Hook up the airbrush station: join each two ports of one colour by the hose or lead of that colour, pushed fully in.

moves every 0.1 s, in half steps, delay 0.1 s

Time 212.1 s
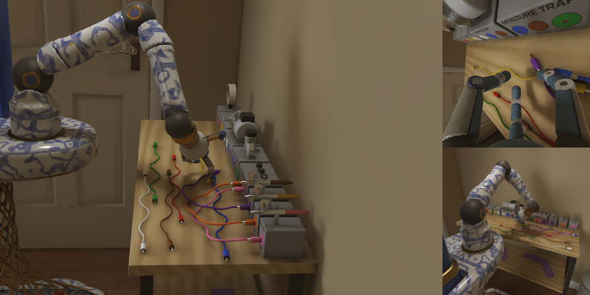C521 R496651625530564570476577440041t500480647i531533650m482510647e445551624

R492502478i501501500
R495502493500500500500
hold
hold
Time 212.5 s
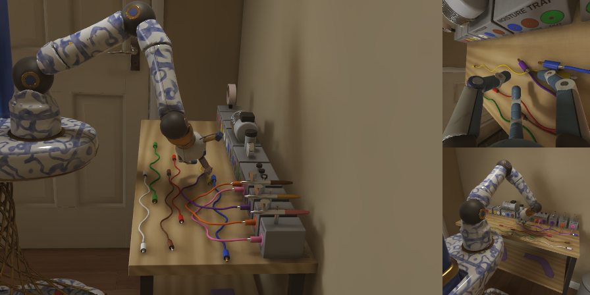C521 R494651622530564570475577441042t500480647i531534650m482510647e445551622

R504518491500506500500
R505534485500512500500
R505540485500514500500
R504540491500512500500i503506500
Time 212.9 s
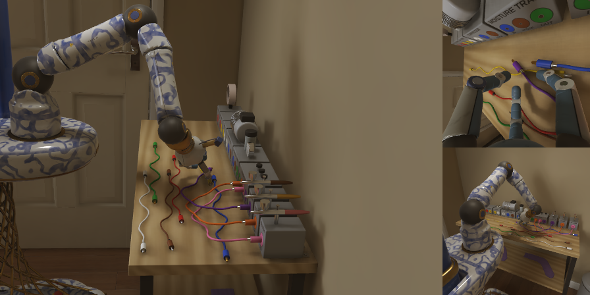C521 R495655619534564569471577443038t500480647i528529650m482510647e447553621

R507538506i508514499
R512532521500502502500i509520499
R515526534i511524500
R518522541i512526501
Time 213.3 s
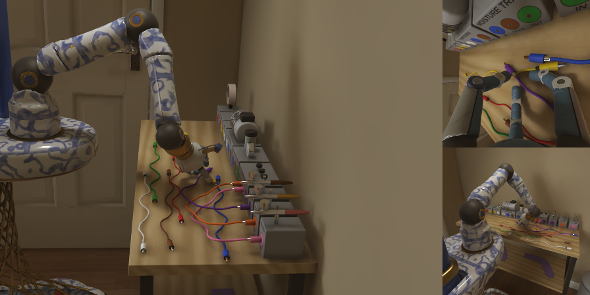C521 R497659620538564566470576443032t500480647i524520646m482510647e448555621

R516520538i510520502
R514520532
R510520522
Ri511521503
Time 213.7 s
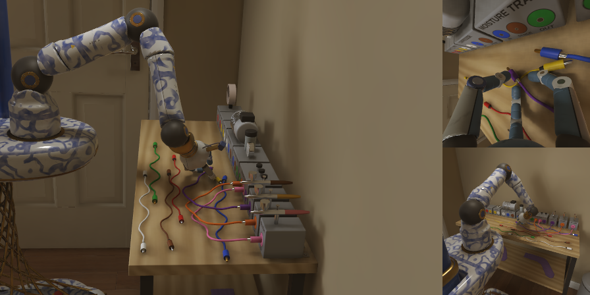C521 R500660625538565566469576443031t500480647i522519645m482510647e448555624

hold
hold
hold
hold
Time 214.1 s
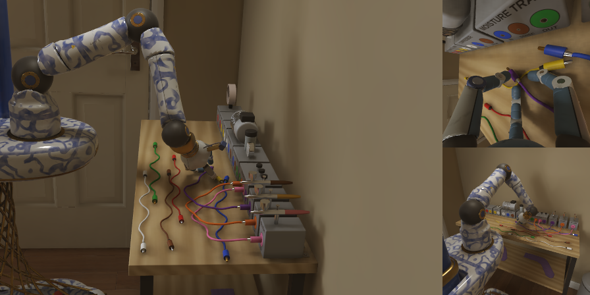C521 R500660626538565566470576443030t500480647i523518646m482510647e448556624

hold
hold
hold
hold
hold
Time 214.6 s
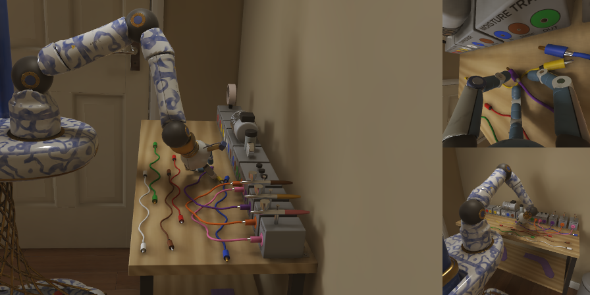C521 R500660626538564566470576443031t500480647i523518646m482510647e448556624

hold
hold
hold
hold
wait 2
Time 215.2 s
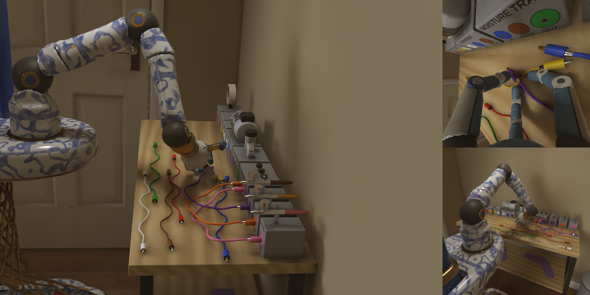C521 R500660626538564566470577443031t500480647i524517646m482510647e448556624

hold
hold
hold
hold
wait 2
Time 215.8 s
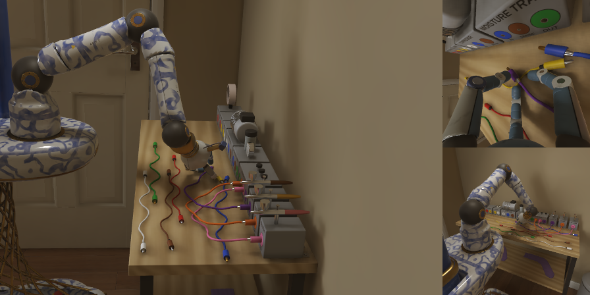C521 R500660626538564566470577443031t500480647i524517646m482510647e448556624

Rt500491500i512518502m506496500
Rt500487500i488496502
Ri488496502
Rt500495500i489497502
Ri493501501m501500500
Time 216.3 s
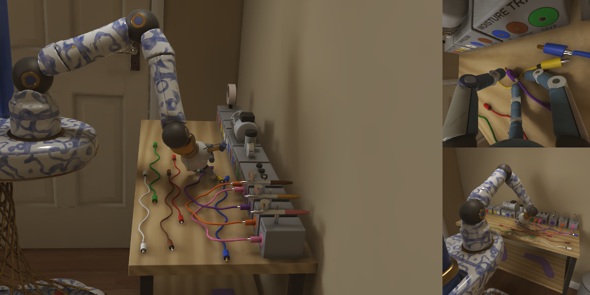C521 R500661626538565566469576443028t500469647i517511647m487507647e448556624

Ri495501501
Ri494500500
Ri493499500
Ri494499500
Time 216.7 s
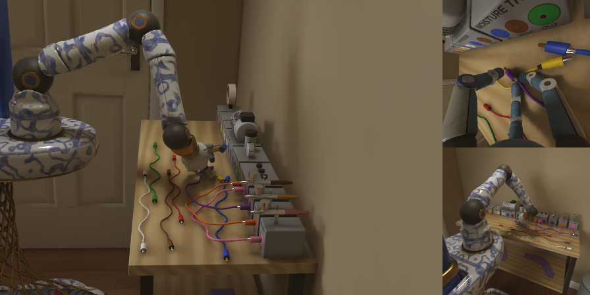C521 R500661626537564567469576444023t500468647i510507648m488506647e448557624

hold
hold
hold
hold
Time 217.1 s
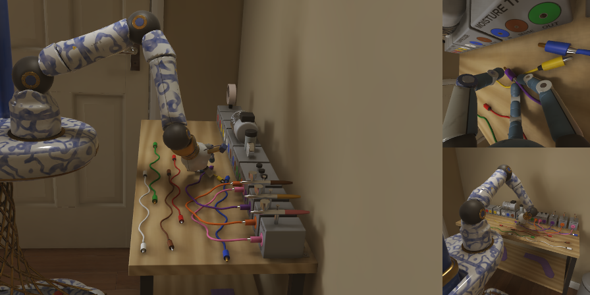C521 R500661626537564567469576444021t500468647i506506648m487506647e448557624

hold
hold
R498482491
R496462483500496500500
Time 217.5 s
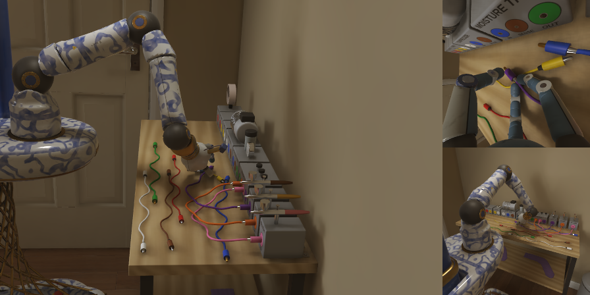C521 R500661626537565567469576444021t500468647i506507648m487506647e448557624

R498466481500484500500
R503480484502472500500
R505490485502466500500
R506490483500466500500e512520484
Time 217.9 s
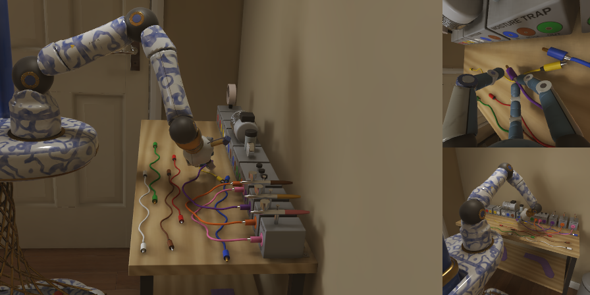C521 R500654623527564572477577440022t500468647i506507648m486506647e448554621

R506492481500466500500e514526484
R508494481500464500500
R508498481500464500500
R508498481502466500500
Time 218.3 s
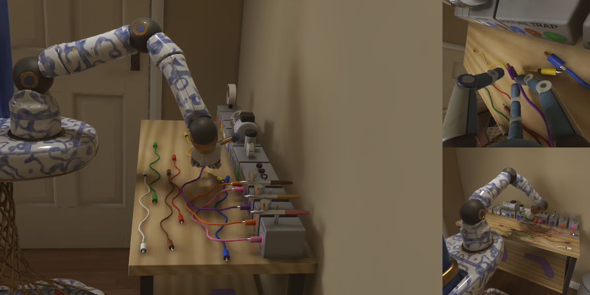C521 R501652619507565576494576436022t500468647i506507648m486506647e451561617

R508500481502466498500
R510502482500466498500
R510502484500468500500
R510502484500470500500
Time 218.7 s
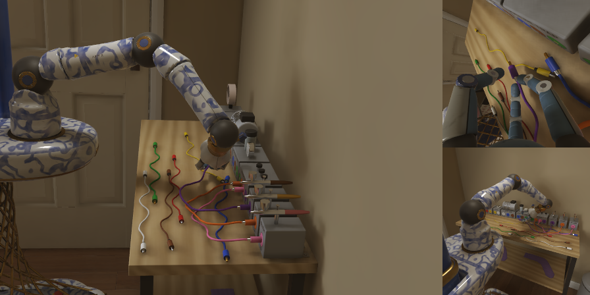C521 R502652615487565575511576436022t500468647i506507648m486506647e454570611

R508502481500476500500
R506502483500484500500
R504502491502492500500
hold
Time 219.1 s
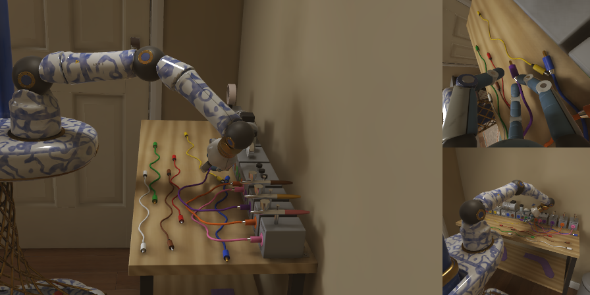C521 R503652611474564572521577439022t500468647i506507648m486506647e456579605

R500502500
hold
hold
Ri510506500m489508499
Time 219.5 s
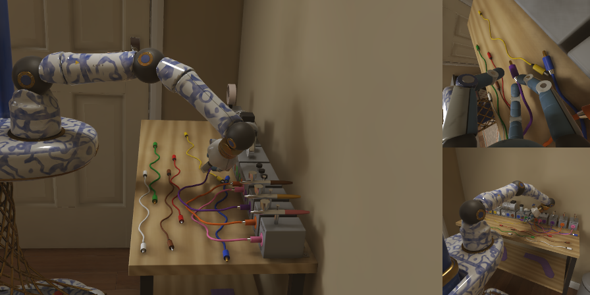C521 R503652611474564572521577439022t500468647i506507648m486506647e456579605

Ri512505500
Ri513503499m488508499
Ri513503498
Ri513506498
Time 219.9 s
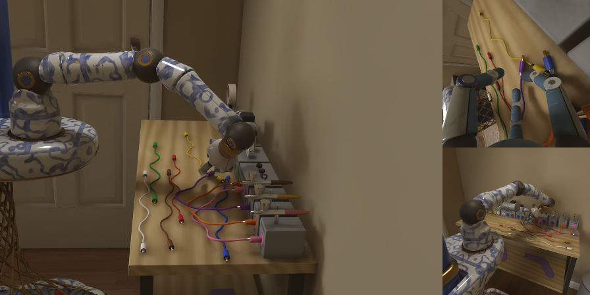C521 R503652611474564572521577439039t500468647i518511647m475514646e456579605

Ri509505499
hold
hold
hold
Ri488493502m512493501
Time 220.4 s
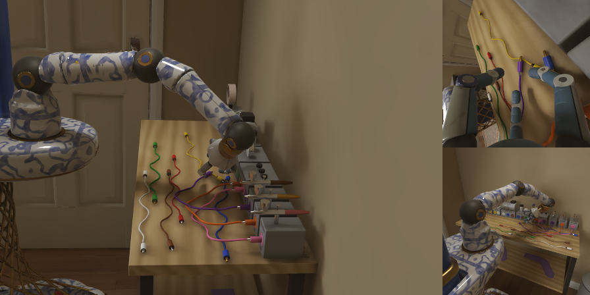C521 R503652611474564572521577439049t500468647i528516646m472516646e456579605

hold
Ri486492500m514492500
hold
hold
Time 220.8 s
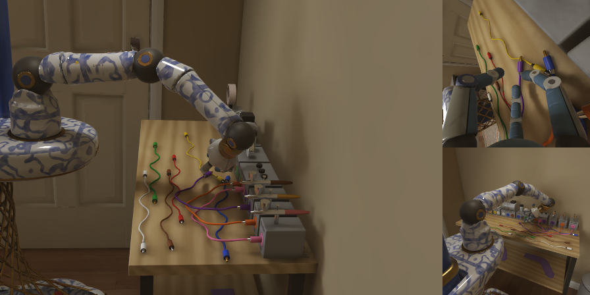C521 R503652611474564572521577439029t500468647i516509648m485509647e456579605

hold
hold
Ri499500500
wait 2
R491508496500514500500
R481512492500528500500
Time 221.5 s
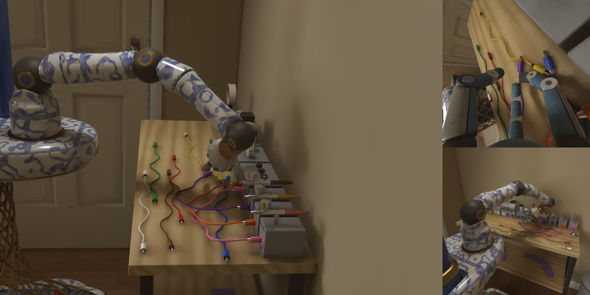C521 R503652611475564573520577439024t500468647i512507647m488507647e456579605

R477514493498534500500
R477514493498536500500
R477514493500536500500
R477514491500536500500
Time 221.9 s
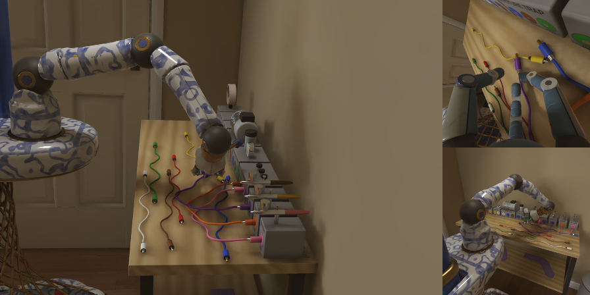C521 R499655610496564577504577436024t500468647i512507647m488507647e454570608

R479516493498536500500e488464516
R480518496498536500500e488468516
R482520496500536502500e490472510
R486520497500532502500e492478507
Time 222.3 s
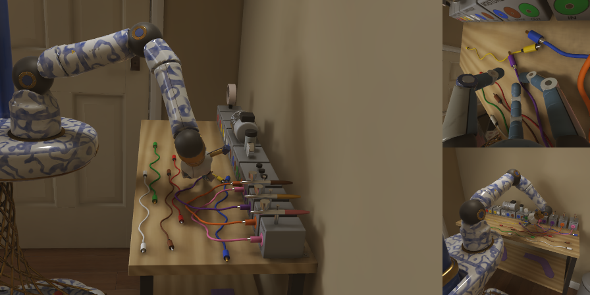C521 R494658608520564574484577438024t500468647i512507647m488507647e451562610

R492522498500518500500e497490505
R498524502500506500500
R500516500500502500500
hold
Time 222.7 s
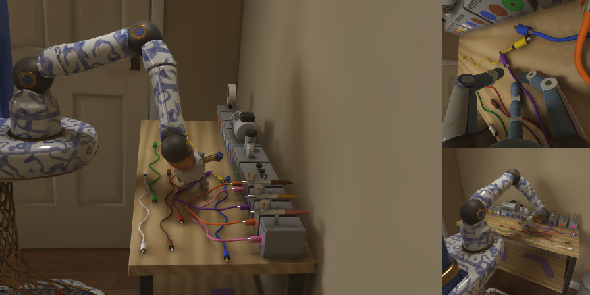C521 R494662608526564572478577440022t500468647i512506647m488504646e451562611

hold
Ri497500500m506499499
Ri490496498
hold
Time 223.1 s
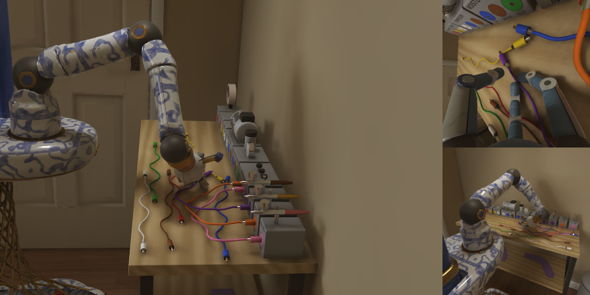C521 R494662608526564572478577440020t500468647i510505647m491503646e451562611

Ri493497498
Rm502501500
hold
hold
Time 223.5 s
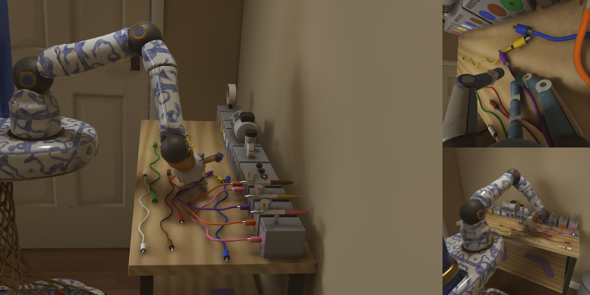C521 R494662608526564572478577440015t500468647i505503646m492502646e451562611

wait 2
R497482495500486500500
R491464486500472500500
R481470473500466500500
R473486464500464500500
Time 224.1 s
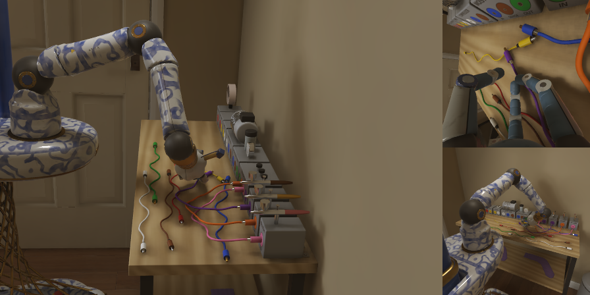C521 R492658607519564574484577438015t500468647i505503646m492502646e451561610

R471508463500464500500
R476524468500468500500
R486528481502476500500
R494524491500484500500
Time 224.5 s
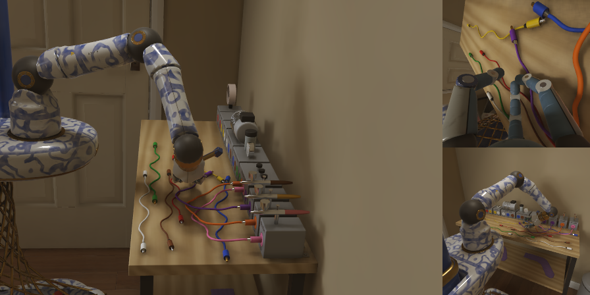C521 R486658599499565576501576435015t500468647i505503646m492502646e452567604

R497514497500492500500
R500506500
hold
hold
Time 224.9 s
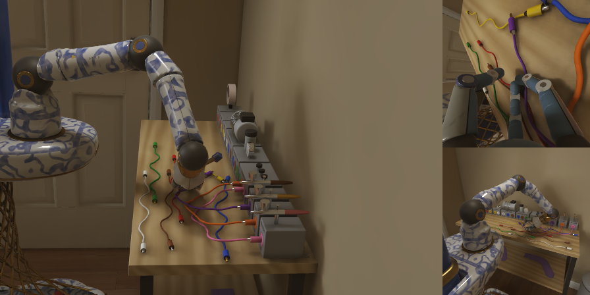C521 R485661598493564576506577436015t500468647i505503646m492502646e453571602

Ri507505500m493506500
Ri507504500m494506500
Ri508504500m493505500
Ri508504499m492505500
Ri508504500m491505500
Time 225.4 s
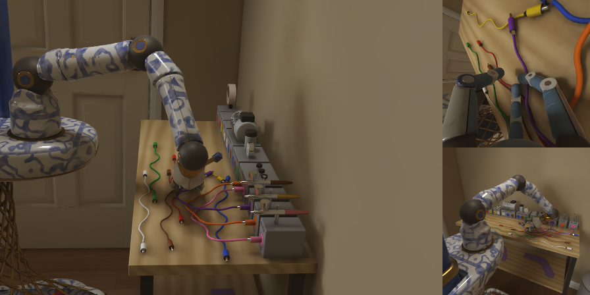C521 R485661598493564576506577436024t500468647i510506645m486508646e453570602

Ri509506501m490506501
Ri511507502m489507501
Ri511507502m489507501
Ri512508502m490507501
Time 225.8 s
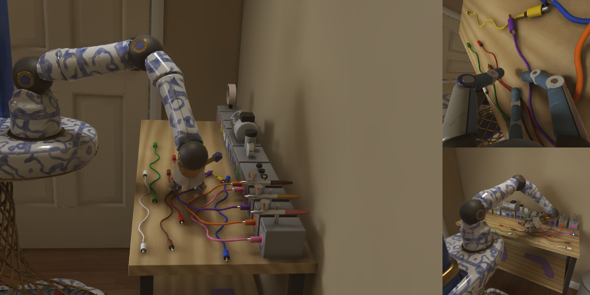C521 R485661598493564576506577436036t500468647i517509644m477512646e453570602

Ri512508502
Ri512509502
Rm492508501
Rm489512502
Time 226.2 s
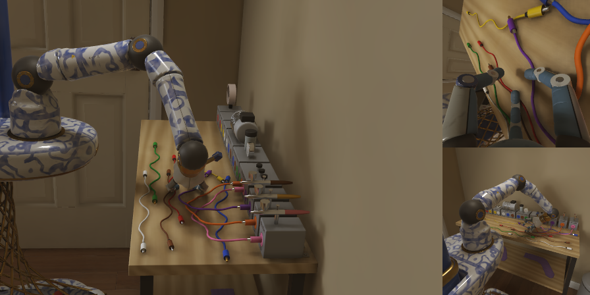C521 R485661598494564576506577436045t500468647i524511644m472514646e453570602

Rm487515502
Rm487516502
Rm488518501
R499504494498500500500i506506502m489519501
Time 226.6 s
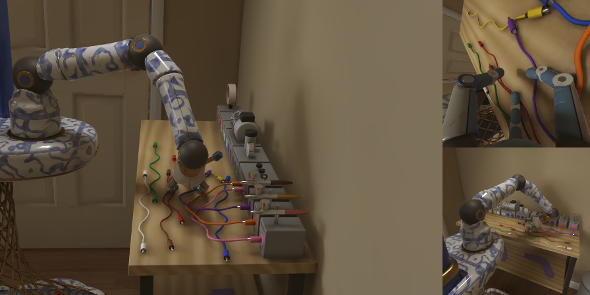C521 R485660598494564576506577436049t500468647i527513644m469516646e453570602

R501490478492500500500m490520501
R502470464484500499500m493520501
R503448456474498497500m497514501
R504438460470498496500m503497501e480438539
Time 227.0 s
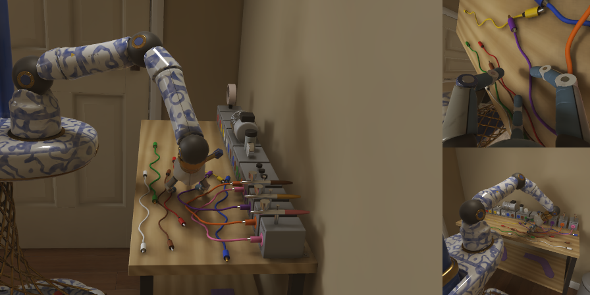C521 R485657594494569572505573432063t500468647i532518646m461531647e452567603

R504446470472500496500m506486500
R502462480480500500500m506485499
R500482490
hold
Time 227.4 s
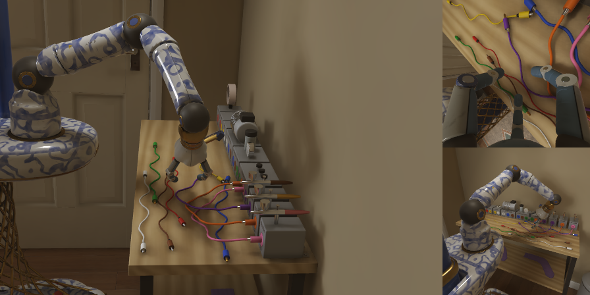C521 R486646587495581558507558419058t500468647i532518646m465523647e449556610

Rm501498500
hold
Ri490495501m510494500
Ri493496502m507496502
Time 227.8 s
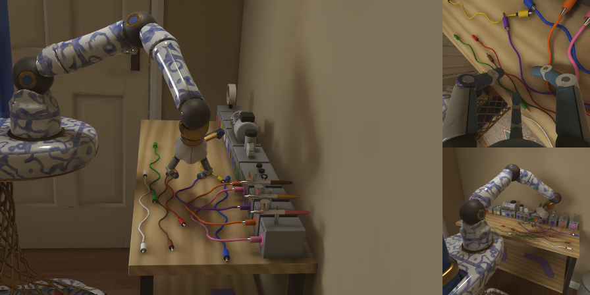C521 R486645586495582557507557418055t500468647i532518646m468519647e449556610

Ri493496502m507496502
Ri491495501m508495501
Ri490494499m510494499
Ri489494498m511494498
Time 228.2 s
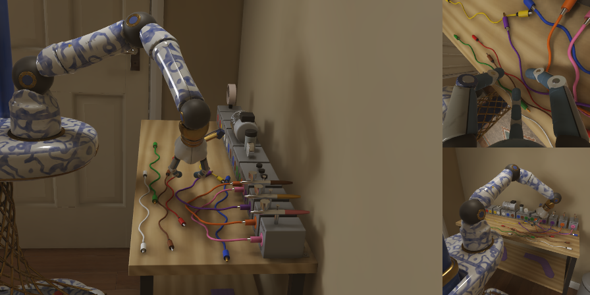C521 R486645586495582557507557418039t500468647i522512649m478513649e449556610

Ri492495498m509495498
Ri495497499
hold
hold
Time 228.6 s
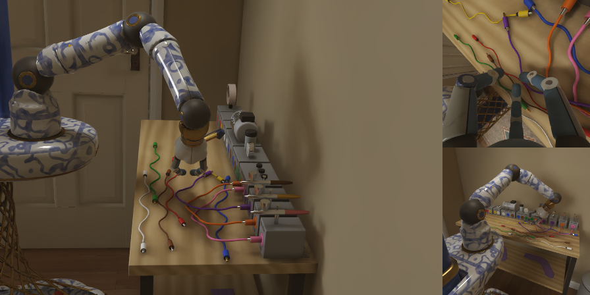C521 R486645586495582557507557418025t500468647i512507647m488507647e449556610

R503502515502510498500
R503502533506520499500
R505502546510528500500
R505504552512532501500
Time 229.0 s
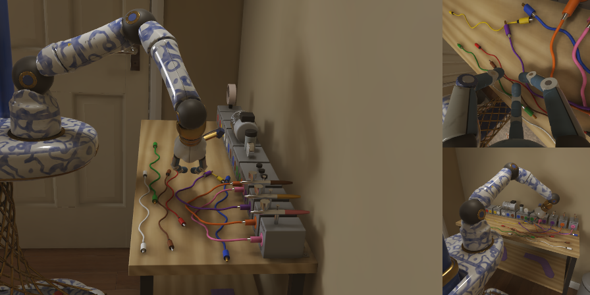C521 R487645591501580560499560420024t500468647i512507647m488507646e448554611

R504504556515534499500
R504506556515536497500
R503510554513536497500e484476527
R502516556513536497500
